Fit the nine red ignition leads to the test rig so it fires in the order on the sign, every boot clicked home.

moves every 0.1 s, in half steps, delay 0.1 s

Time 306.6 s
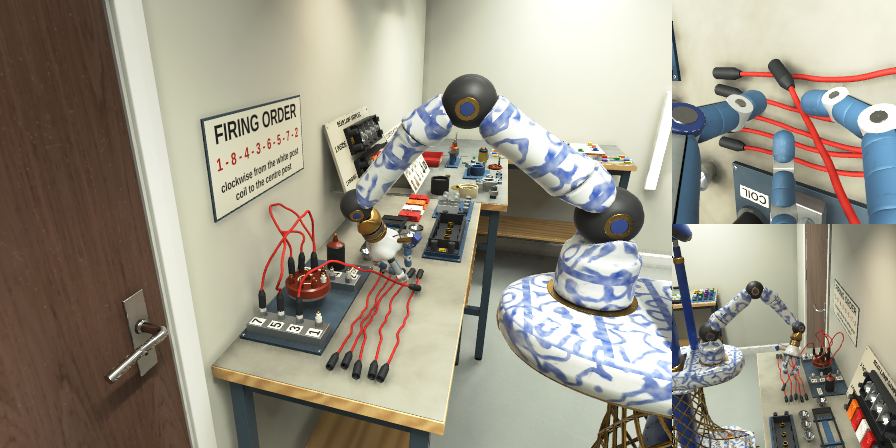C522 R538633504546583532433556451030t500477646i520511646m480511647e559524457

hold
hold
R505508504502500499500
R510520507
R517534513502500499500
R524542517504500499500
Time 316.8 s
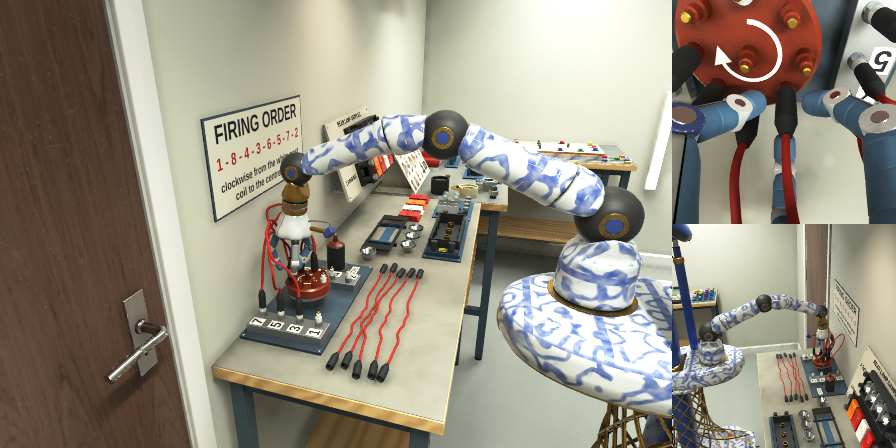C522 R469622493487599505428494431032t500477646i520512646m478514647e552541468

R502478499
R506458500m502499500
R512440501m501499500
R529422506m501499500
R549410512m501499500e544424492
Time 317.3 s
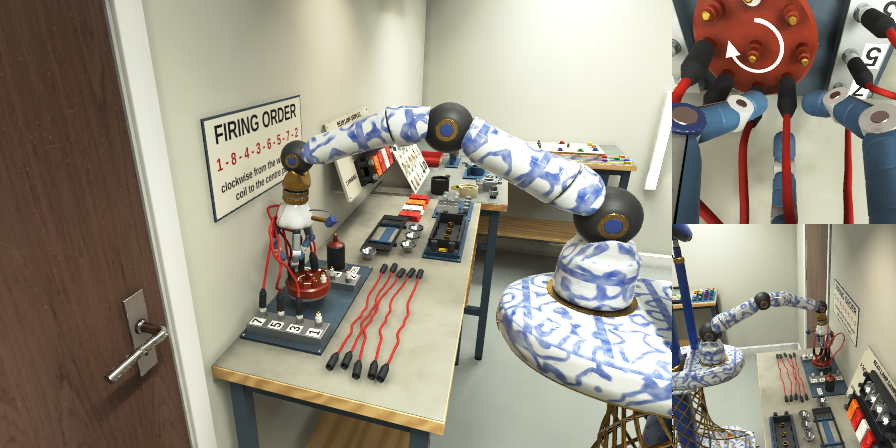C522 R471615493489599505428496431030t500477646i520512646m480512647e554537468

R574400519
R595396523
R603460519
R590494519
R577500516
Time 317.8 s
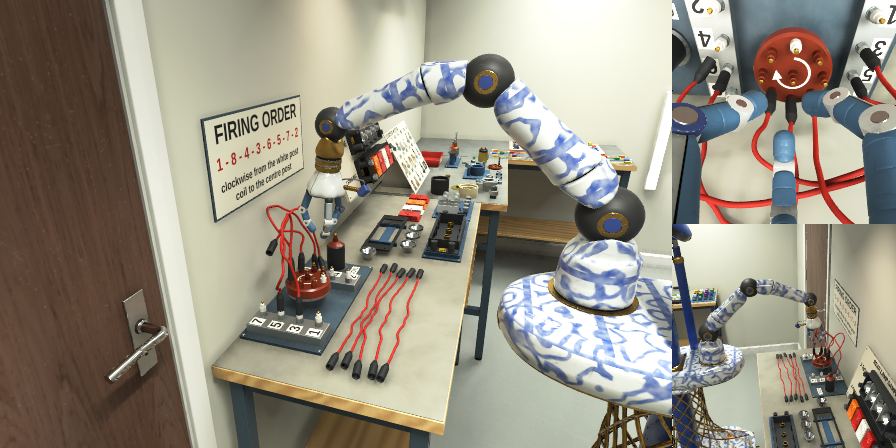C522 R491599498487599506428495431030t500477646i520512646m480512647e570516466

R553502511
R523504507
R508504502
hold
hold
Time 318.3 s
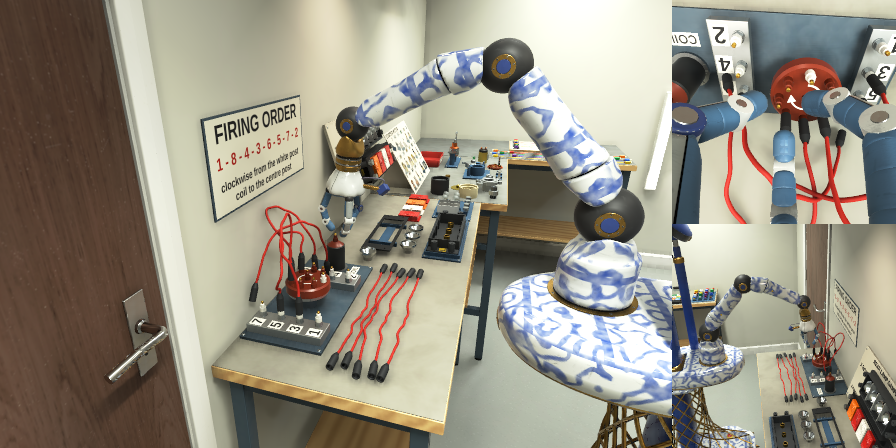C522 R501600499487599505428495431030t500477646i520512646m480512647e578510466

hold
hold
hold
hold
hold
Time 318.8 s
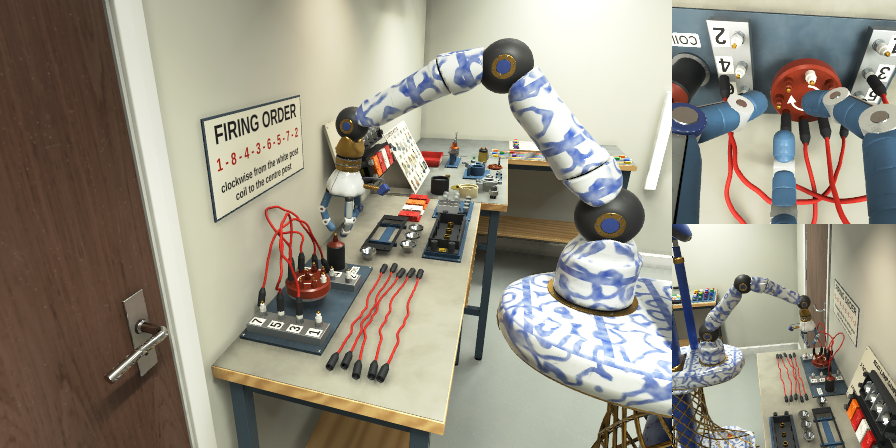C522 R501600499488599505428495431030t500477646i520512646m480512647e577510466

hold
hold
hold
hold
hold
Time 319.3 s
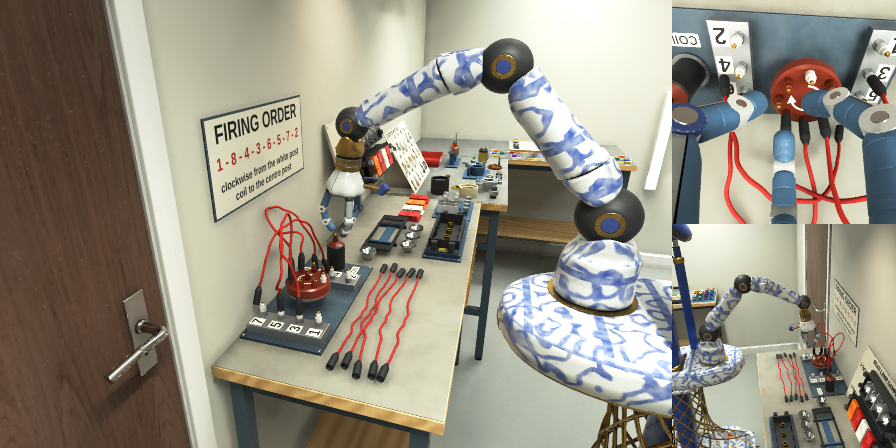C522 R501600499488599505428495431030t500477646i520512646m480512647e577510466

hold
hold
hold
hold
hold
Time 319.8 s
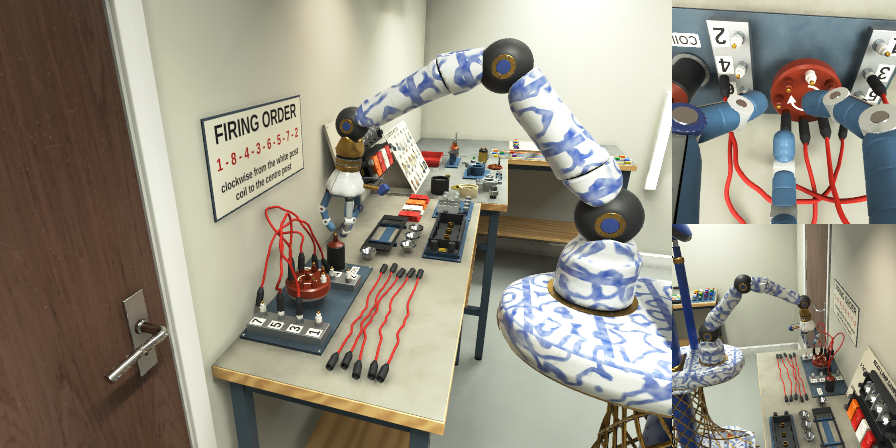C522 R501600499488599505428495431030t500477646i520512646m480512647e577510466

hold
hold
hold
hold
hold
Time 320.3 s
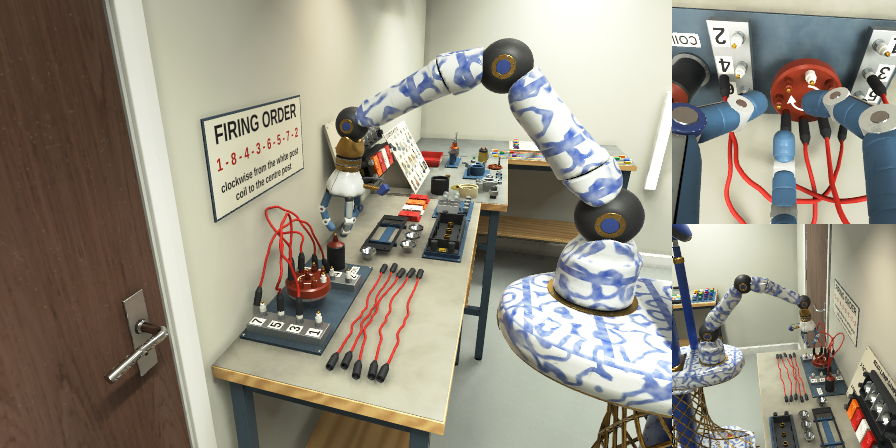C522 R501600499488599505428495431030t500477646i520512646m480512647e577510466

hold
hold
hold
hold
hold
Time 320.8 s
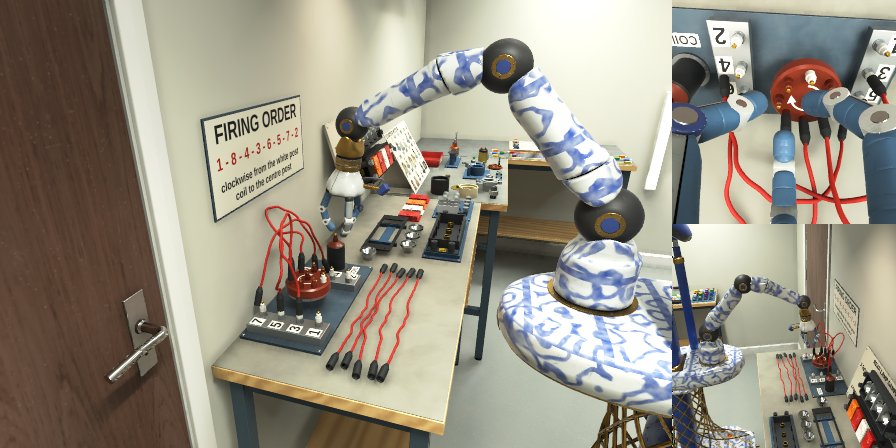C522 R501600499488599505428495431030t500477646i520512646m480512647e577510466

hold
R503502511498504499500
R507508527498510499500
R511518551498518499500
R514526568498524499500
R509534584496528501500
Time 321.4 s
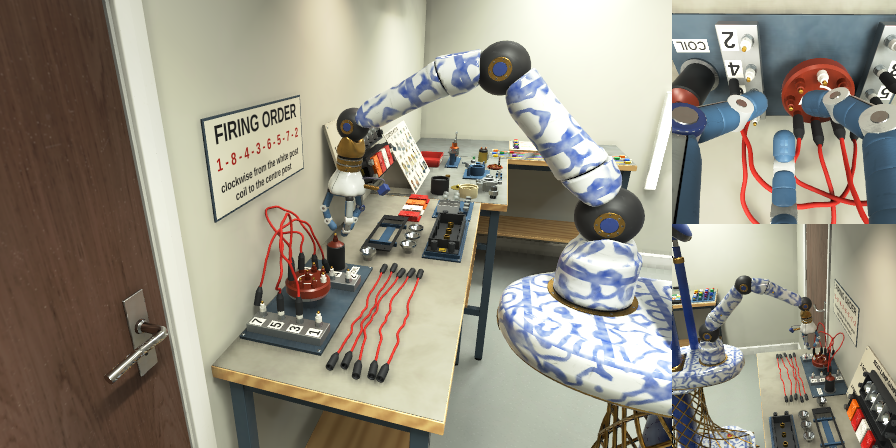C522 R502601505488599505423494436030t500477646i520512646m480512647e577511468

R503542590496530501500
R489550584498526499500
R475556572498522499500
R464554552500516500500
R459550534500510500500
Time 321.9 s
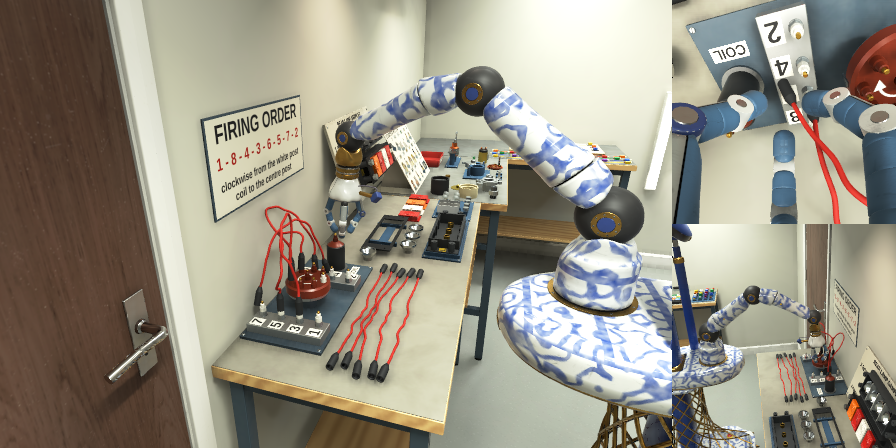C522 R501613526490599504410493456030t500477646i520512646m480512647e569524480

R459542511
R464534496501502502500
R472522490
R482514491
R491506495
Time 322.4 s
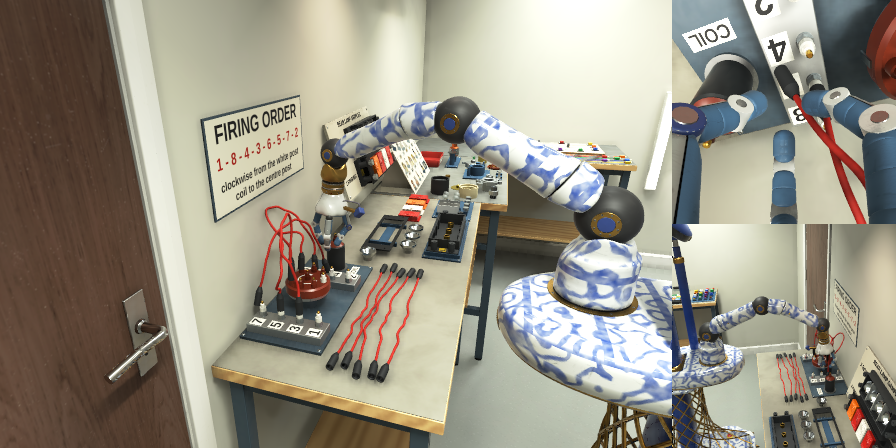C522 R491623529490599504408493461030t500477646i520512646m480512647e562537484

hold
hold
hold
R499512502
R497526503
R497544503
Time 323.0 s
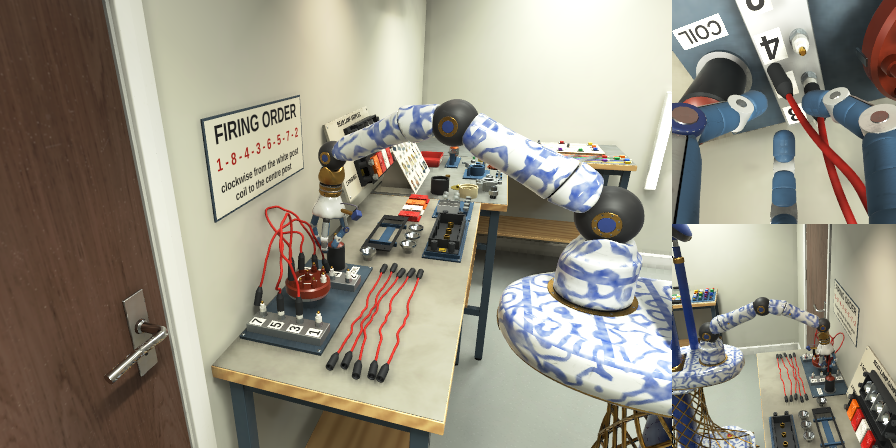C522 R490624529490599505408492461030t500477646i520512646m480512647e561538483

R497550503
R498544501
R498534501
R498522499
R498514499
